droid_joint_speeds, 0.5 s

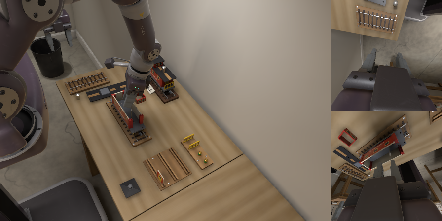R joints -20 43 35 79 19 34 26, 392 -23 935, -23 11 -97, -39 -92 -1, 24. L joints 32 43 6 136 -4 -5 -118, 285 326 972, 0 -1 -100, -100 1 0, 57. Torso joints 853. Base. Camera 128 -558 1563, 42 52 -75, 84 -54 10

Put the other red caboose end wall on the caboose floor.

[0.69, -0.22, 0.24, 0.27, 0.37, -0.31, -0.04, 0.75, 0.00, 0.00, 0.00, 0.00, 0.00, 0.00, 0.00, 0.39, 0.000, 0.000, 0.000, 0.000]
